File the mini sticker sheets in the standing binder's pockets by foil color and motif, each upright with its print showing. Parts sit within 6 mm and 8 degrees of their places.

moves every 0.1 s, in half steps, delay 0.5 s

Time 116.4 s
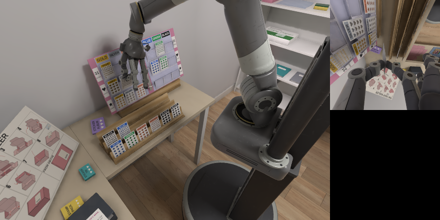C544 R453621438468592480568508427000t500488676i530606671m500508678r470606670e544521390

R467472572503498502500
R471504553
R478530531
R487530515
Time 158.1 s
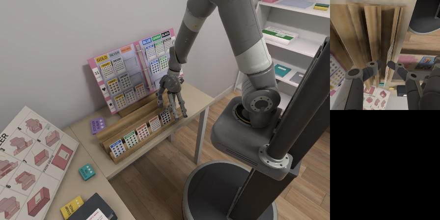C544 R495668432472593476567501426013t500481676i530625657m500517679r470623659e542524398

hold
R506516495498502499500
R510532490
R511538488
R511534491
R507520493
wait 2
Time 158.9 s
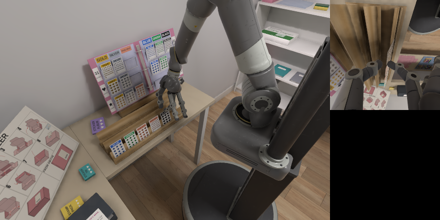C544 R496669431472593475567500426013t500481676i530625657m500517679r470623659e541524399

Rt500505500m500494500r500502498
Rt500506500
Rm500494500
Rt500506499m500493499
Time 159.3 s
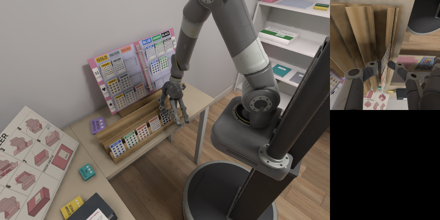C544 R498676429472593475567500425013t500481676i530625657m500517679r470623659e537527401

R500498500t500506499
R499484502t500503499i500498502m500494498r500502498
R498470503t500503499i500493506m500493497r500498501
R498458503t500504498m500492496r500496503
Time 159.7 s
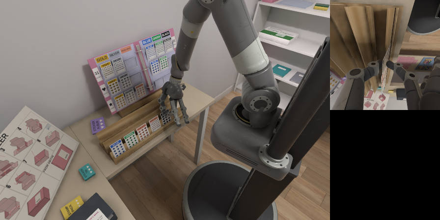C544 R498676429472593475567500425004t500485676i530625657m500512679r470622660e537527401

R499448502i500493506m500492497r500496503
R499428502502500504500i500492506m500493497r500498501
R501410506504500505500
R507408522504498505500
